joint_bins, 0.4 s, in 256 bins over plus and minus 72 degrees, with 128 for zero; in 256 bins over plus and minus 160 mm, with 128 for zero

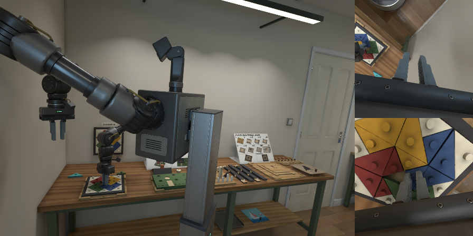R joints 74 2 -111 70 -64 -9 76, 507 -45 840, 0 0 -100, -100 10 0, 10. L joints 135 44 -120 127 -73 27 152, 420 300 1219, 0 0 -100, 29 96 0, 19. Torso joints 863. Base. Camera -300 767 1434, 39 -91 -14, -91 -41 8

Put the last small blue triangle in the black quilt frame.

128 128 128 127 128 128 128 59 128 128 128 128 128 128 128 45 128 128 128 128
